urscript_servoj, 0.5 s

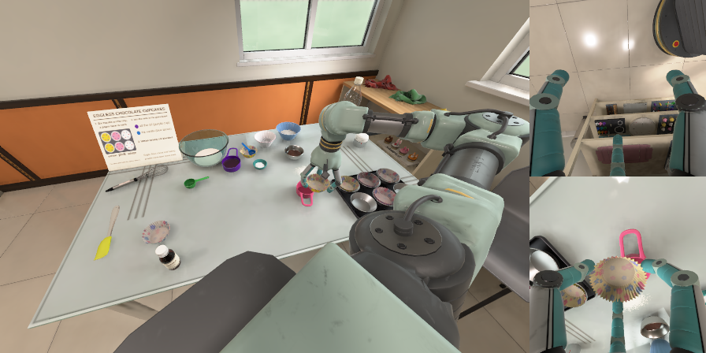R joints 66 96 -69 124 122 -104 58, 294 -476 93, 0 0 -100, 100 6 0, 76, tips 0 -45 147, 40 23 147, -41 23 147. L joints 93 132 -82 114 -131 124 -152, 67 622 140, 0 0 -100, -1 -100 0, 142, tips 0 82 147, 71 -41 147, -71 -41 147. Torso joints 271. Base. Head -40 45. Camera 84 -52 550, 54 -46 -70, -64 -77 0
servoj([1.1448, 1.6738, -1.2046, 2.1688, 2.1379, -1.8084, 1.0044]) # right
rq_move(119) # right
set_thumb([0.000, -0.045, 0.147]) # right
set_index([0.040, 0.023, 0.147]) # right
set_middle([-0.041, 0.023, 0.147]) # right
servoj([1.6256, 2.3101, -1.4380, 1.9878, -2.2917, 2.1666, -2.6559]) # left
rq_move(0) # left
set_thumb([0.000, 0.082, 0.147]) # left
set_index([0.071, -0.041, 0.147]) # left
set_middle([-0.071, -0.041, 0.147]) # left
set_torso([0.271])
set_base([0.000, 0.000, 0.0000])
set_head([-0.6984, 0.7806])

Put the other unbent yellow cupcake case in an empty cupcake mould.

servoj([1.2197, 2.0393, -1.3985, 2.1226, 2.1216, -1.6394, 0.5708]) # right
rq_move(124) # right
set_thumb([0.000, -0.044, 0.147]) # right
set_index([0.038, 0.022, 0.147]) # right
set_middle([-0.039, 0.023, 0.147]) # right
servoj([1.6211, 2.3095, -1.4306, 1.9870, -2.2900, 2.1708, -2.6580]) # left
set_torso([0.269])
set_base([0.000, 0.000, -0.0003])
set_head([-0.6970, 0.7804])
